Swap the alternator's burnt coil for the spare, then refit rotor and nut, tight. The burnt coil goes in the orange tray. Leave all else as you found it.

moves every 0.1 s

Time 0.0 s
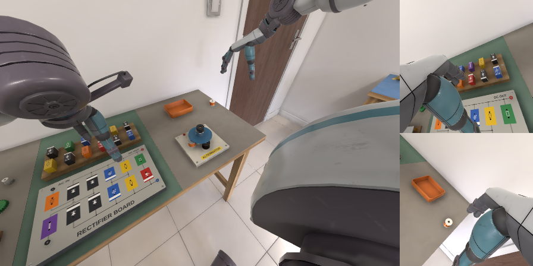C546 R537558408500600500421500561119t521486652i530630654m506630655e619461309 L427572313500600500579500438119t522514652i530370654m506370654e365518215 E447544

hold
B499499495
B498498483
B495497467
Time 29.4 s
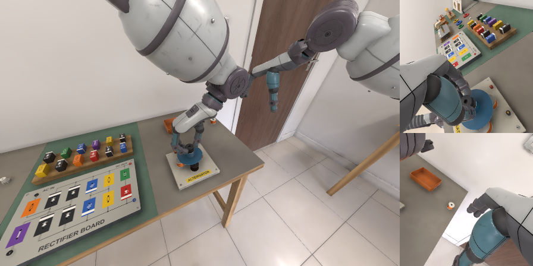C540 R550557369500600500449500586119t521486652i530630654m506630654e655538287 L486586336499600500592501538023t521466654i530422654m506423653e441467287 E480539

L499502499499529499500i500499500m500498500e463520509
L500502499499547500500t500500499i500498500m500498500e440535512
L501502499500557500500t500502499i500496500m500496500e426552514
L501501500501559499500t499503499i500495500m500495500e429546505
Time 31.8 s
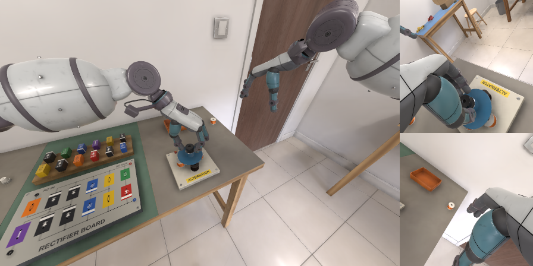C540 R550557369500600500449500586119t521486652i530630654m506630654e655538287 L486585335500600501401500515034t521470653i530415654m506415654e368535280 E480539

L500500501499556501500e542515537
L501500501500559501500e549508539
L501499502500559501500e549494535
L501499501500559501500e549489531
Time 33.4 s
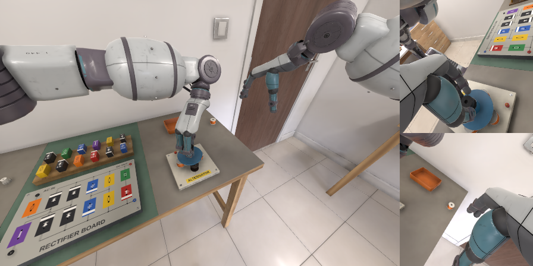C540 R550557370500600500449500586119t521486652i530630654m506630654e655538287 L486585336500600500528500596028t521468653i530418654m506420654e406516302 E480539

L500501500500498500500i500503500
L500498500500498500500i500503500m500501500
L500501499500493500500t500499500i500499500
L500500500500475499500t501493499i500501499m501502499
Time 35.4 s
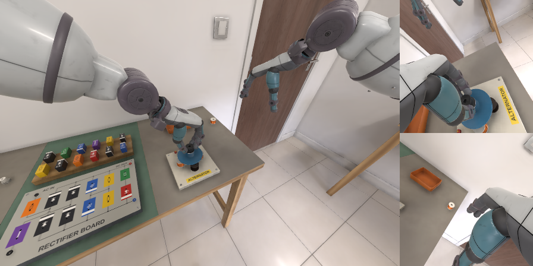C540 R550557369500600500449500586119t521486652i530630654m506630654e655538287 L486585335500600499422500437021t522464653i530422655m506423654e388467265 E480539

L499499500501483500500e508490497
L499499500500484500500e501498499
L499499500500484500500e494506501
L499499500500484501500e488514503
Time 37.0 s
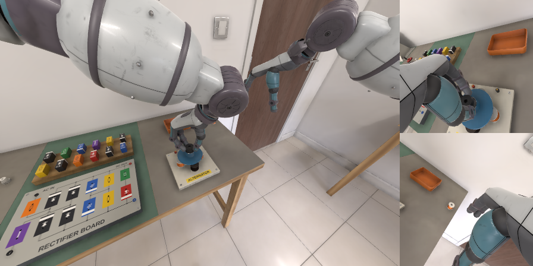C540 R550557369500600500449500586119t521486652i530630654m506630654e655538287 L486585336501600501595499469020t522465653i531423654m506425654e414484292 E480539

L498501499499456501500
L498501498499469501500e519498505
L499501498499477501500e532472493
L499500498499479501500e552449481
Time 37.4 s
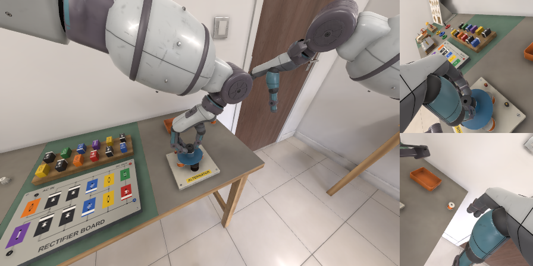C540 R550557369500600500449500586119t521486652i530630654m506630654e655538287 L486585336500600500598500520020t521465653i531424653m505426654e424482294 E480539

L499500498500479500500e561447477
L499499499500485500500e543466483
L498499500500493500500
hold
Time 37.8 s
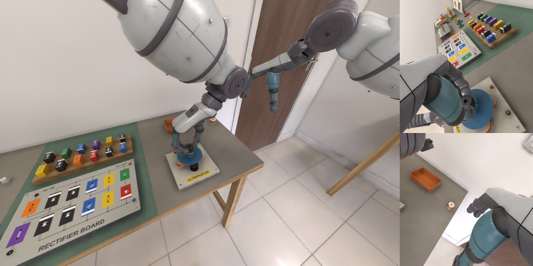C540 R550557369500600500449500586119t521486652i530630654m506630654e655538287 L485586336500600500591500541020t521465653i531423654m505425654e440468288 E480539

L498500499
Lt501488497i499505499
L499500499t500495499i500502500m500501500
L499500499500502500500t500501500i500500499m500499500
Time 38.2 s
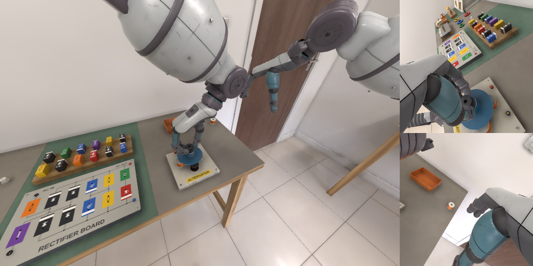C540 R550557369500600500449500586119t521486652i530630654m506630654e655538287 L485585336500600500591500541021t521465653i530423654m505425654e441467287 E480539

L499500499500504500500i500500499
L499500499500508500500i500499500m500499500e491504502
L500501499499523500500t499500500m500498500e470515507
L500502499499542500500t499501500i500498500m500497500e446531512
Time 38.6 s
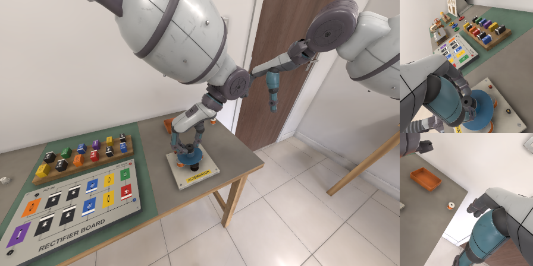C540 R550557369500600500449500586119t521486652i530630654m506630654e655538287 L485585336500600500596501528025t522468654i531422654m505424654e436470289 E480539

L500502500500555500500t499504499i500494500m500494500e429547514
L500501501501559499500i500492500m500492500e428549508
L501500500501559499500t500502500i499494501e431544499
L502500499501560499500t501499500i499498501e433541491
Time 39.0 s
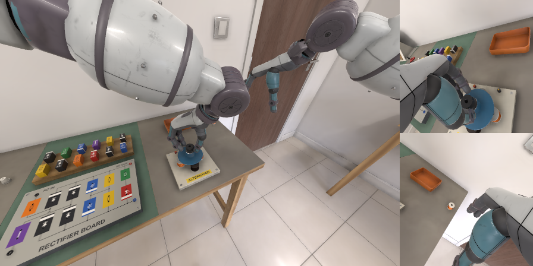C540 R550557369500600500449500586119t521486652i530630654m506630654e655538287 L486585336500600499588500452036t520471653i530414654m505416654e409487292 E480539

L502500499501560500500m501499500e432535483
L500499500501559499500
L500499499501558499500e441518468
L500499499501556499500
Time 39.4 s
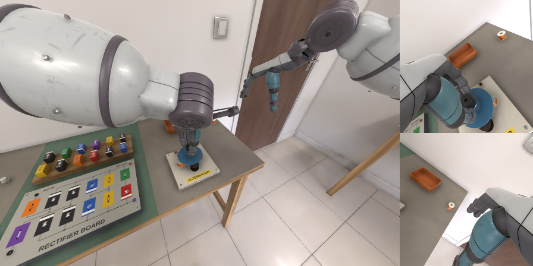C540 R550557369500600500449500586119t521486652i530630654m506630654e655538287 L486585336499600499525499403035t521470653i530414655m506415654e385498284 E480539

L500499498501553499500e451515466
L500499499501548498500
L500498500501544498500
L500499500500540498500e477513482
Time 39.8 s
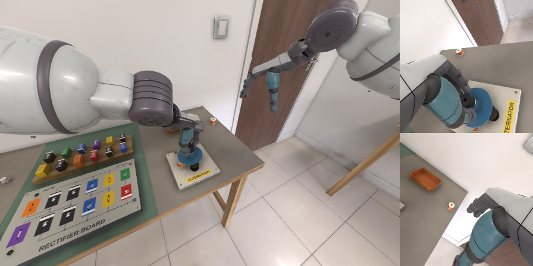C540 R550557369500600500449500586119t521486652i530630654m506630654e655538287 L486585336499600500459499409035t521470653i530414655m506415654e369504273 E480539

L499499500500536499500
L500499500500533499500
L500499501500532498500
L500500501500533498500e490538503
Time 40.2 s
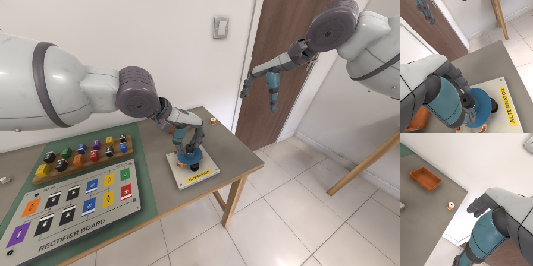C540 R550557369500600500449500586119t521486652i530630654m506630654e655538287 L486585335499600500422499438035t521470653i530414655m506415654e364509270 E480539

L500500501501533499500e491557508
L499501501500534499500e497558512
L499501501500536500500
L500501500500541500500
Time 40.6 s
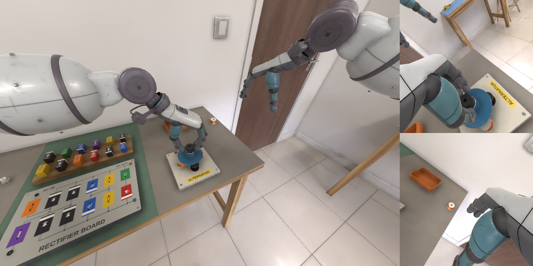C540 R550557369500600500449500586119t521486652i530630654m506630654e655538287 L486585335500600500402500481035t521470653i530414655m506415654e364529274 E480539

L501500500500545500500
L501500500499550500500e532523532
L500500501500555501500
L500500501500558501500e547508538
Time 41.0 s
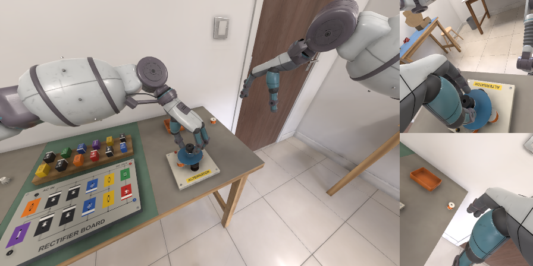C540 R550557369500600500449500586119t521486652i530630654m506630654e655538287 L486585335501600501412500547035t521470653i530414655m506415654e375539285 E480539

L501500501500559501500e551496537
L501499501500559501500e552487534
L501498501500559502500e551470529
L501499501500559502500e549454523
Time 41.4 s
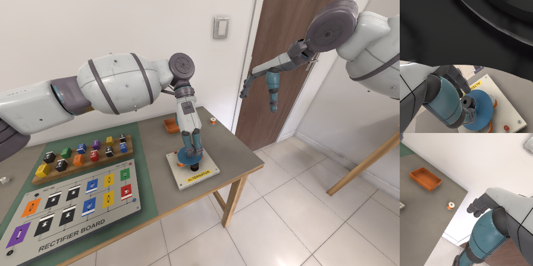C540 R550557369500600500449500586119t521486652i530630654m506630654e655538287 L486585335502600500475500597035t521470653i530414655m506415654e393536298 E480539

L500498501501557502500e545444516
L500499501501539502500
L500499500500517502500e513485503
L499501501500504501500
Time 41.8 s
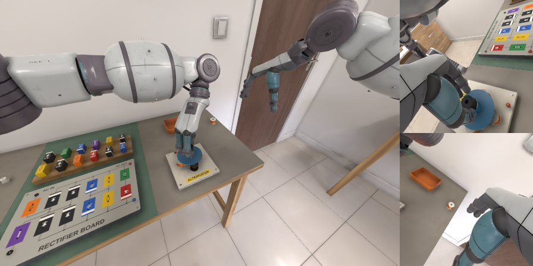C540 R550557369500600500449500586119t521486652i530630654m506630654e654538288 L486585336500600500529500596035t521470653i530414655m506415654e405522303 E480539

L498500501
hold
hold
hold
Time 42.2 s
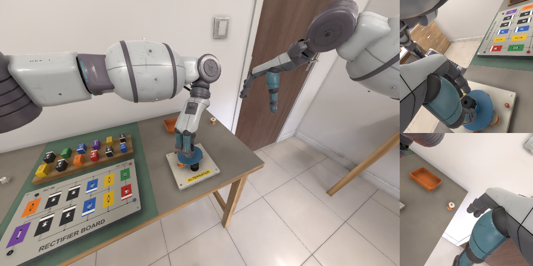C540 R550557369500600500449500586119t521486652i530630654m506630654e655538287 L485585336500600500529500596035t521470653i530414655m506415654e405521302 E480539

L500500500500499500500t500498500i500504500m500503500e501492499
Lt500496500i500506500m500505500e502489499
L500499500500499500500i500506500m500505500e502488499
L500500500500499500500t500501500i500505500m500505500e501490498
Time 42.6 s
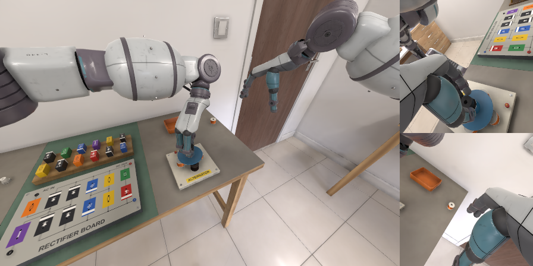C540 R550557369500600500449500586119t521486652i530630654m506630654e655538287 L486584336500600500528500596028t521468653i530420655m506419654e406518302 E480539

L500499500500498500500t500498500i500501500m499500500e500491498
L500500500500497500500t500494499i500503499m500500499e500496499
Lt501489498i500506498m500502499
L500501500500494500500t500493499i500504499m500502500
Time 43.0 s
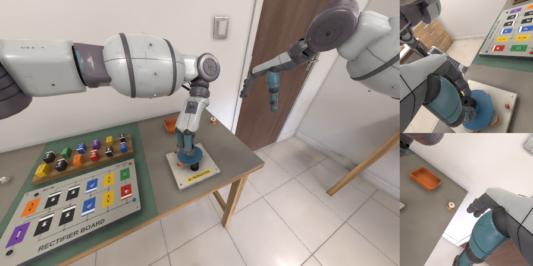C540 R550557369500600500449500586119t521486652i530630654m506630654e655538287 L486584336500600500525500597024t521467653i530423654m506421654e406515301 E480539

L500500499500476500500t500493499e484501493
L500501499500455499500i500504499m500501500
L499500499500444499500t502492498i500505498
L499501499500441499500t502491498i500506498m500501499e451506475
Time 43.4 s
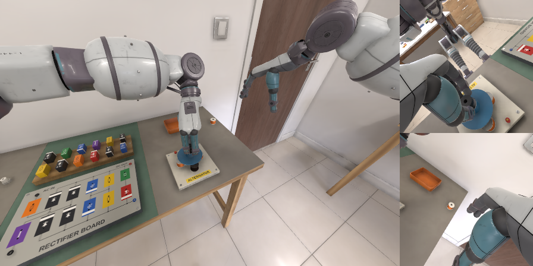C540 R550557370500600500449500586119t521486652i530630654m506630654e655538287 L486585336499600500474499597022t520465653i530423654m506423654e396518297 E480539

L500500499500441499500t503490498i500506498m500502499e451496469
L501500499500441498500t503489498i499507498e451489464
L500500500501441498500t503488497m500503499e455481461
L500500500501441498500t503487497i499509498m500504499e462473460
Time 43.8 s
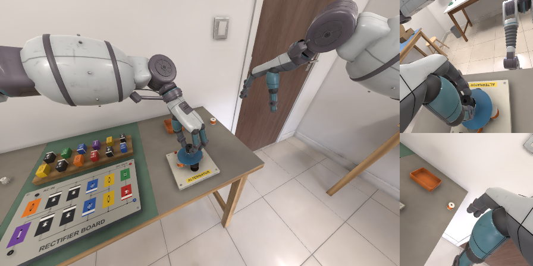C540 R550557370500600500449500586119t521486652i530630654m506630654e655538287 L486585336498600500412499547021t521464653i530423654m506423654e378513285 E480539

L500499500501446498500e472462461
L500499500501451498500e488450466
L500499501501458498500
L500499501501466499500
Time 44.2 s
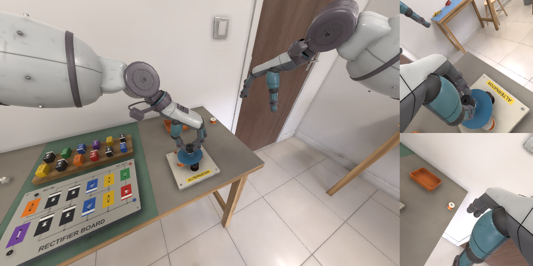C540 R550557369500600500449500586119t521486652i530630654m506630654e655538287 L486585335499600499402499479021t521464653i530422655m505423654e373494272 E480539

L499499501501472499500
L499499501501474500500e530444485
L500499500501475500500e539443487
L500499500501477500500e538451489
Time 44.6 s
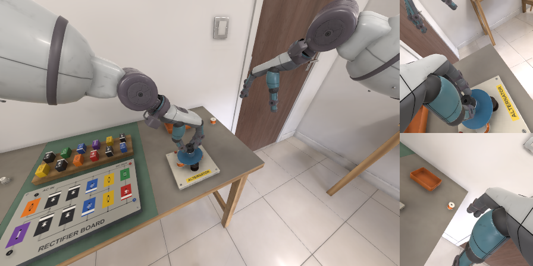C540 R550557369500600500449500586119t521486652i530630654m506630654e655538287 L486585335500600499417500444020t522464653i530422655m505423654e384472266 E480539

L499499499501481500500e525471493
L499499499500482501500e511487496
L499499500500483500500t501490498e502498499
L499500500500482500500t502489497i500511496e494507502
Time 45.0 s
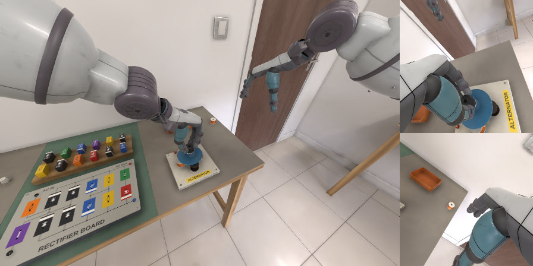C540 R550557369500600500449500586119t521486652i530630654m506630654e655538287 L486585335500600500435500424021t521463653i530422655m505423654e390465264 E480539

L499500500500482500500e487516505
L499500500500480501500e484523509
L499500500500471501500e482535516
L499500500500461501500e492533522
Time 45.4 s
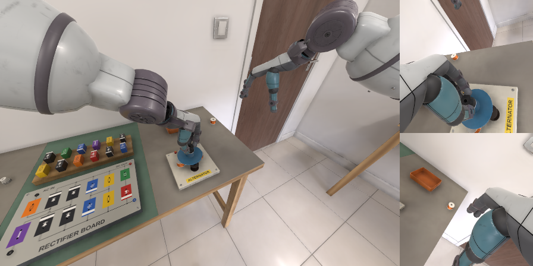C540 R550557369500600500449500586119t521486652i530630654m506630654e655538287 L486585336500600500461500408020t521463653i531422654m505423654e384474268 E480539

L499500500500452500500
L499500500500446501500e543493528
L499500500500443501500
L499501500500444501500e542513536
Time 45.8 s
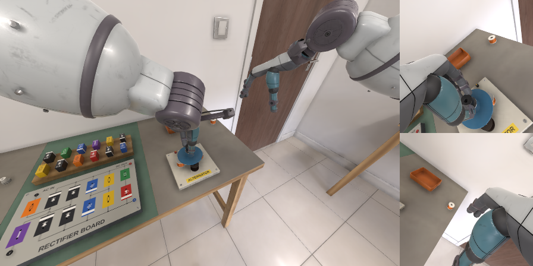C540 R550557369500600500449500586119t521486652i530630654m506630654e655538287 L486585336501600500531500405020t523464653i531422654m505424654e396476278 E480539

L499501500499445501500
L498501500499444501500
L499501499499442501500e546507525
L499501499499442501500
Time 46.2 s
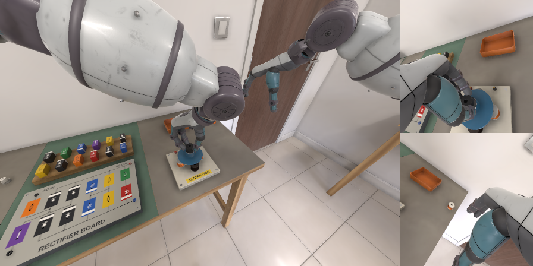C540 R550557369500600500449500586119t521486652i530630654m506630654e655538287 L486585336501600501590499456020t523465653i531424654m506425653e412483290 E480539

L498501499499447501500e530511517
L498501499499461501500
L499501498499473501500e520494503
L499501498499478500500t500486497i499508498m501501500e535468491
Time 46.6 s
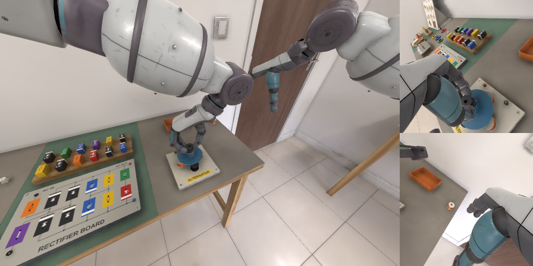C540 R550557369500600500449500586119t521486652i530630654m506630654e655538287 L486585336500600501599500513020t522465653i531424654m506425653e421485295 E480539

L499500498499479500500e552448480
L499500499500480500500e557450477
L499500499500486500500e540469484
hold
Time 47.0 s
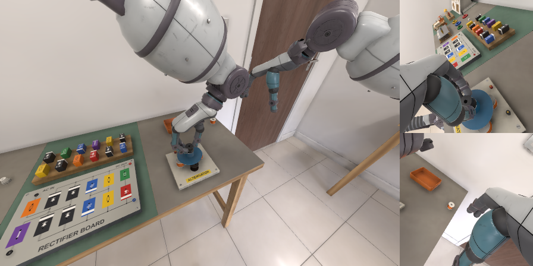C540 R550557369500600500449500586119t521486652i530630654m506630654e654538287 L485585336499600501592500540020t522465653i530424654m506424654e440468288 E480539

hold
hold
Lt501488497i499507498
L499501499500502500500t500495499i500503499m500501500
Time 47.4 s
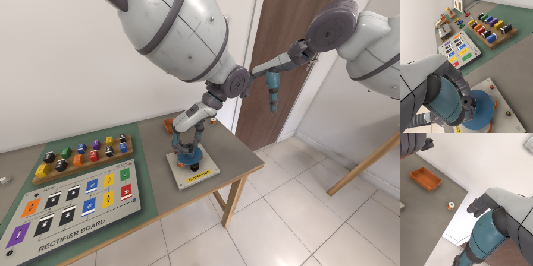C540 R550557369500600500449500586119t521486652i530630654m506630654e655538287 L486585336499600500591500541021t522466653i530424654m506424654e441467287 E480539

L499501499500505499500t500500499i500499500m500499500e493503501
L499501499500511499500t500501500e485507503
L500501499499529500500i500499500e463520509
L501501499499547500500t499500500i500499500m500498500e441537514
